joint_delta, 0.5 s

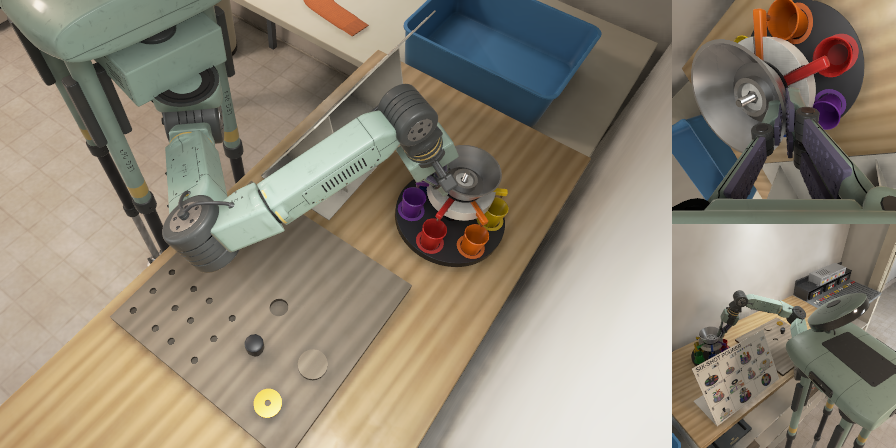R joints 33 104 -64 103 -72 84 95, 678 258 1047, 15 43 -89, -28 -84 -46, 3. Torso joints 605. Base. Camera 958 -302 1826, -37 37 -85, 67 74 4

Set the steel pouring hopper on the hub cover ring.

R501498498503498497500514 B500500500
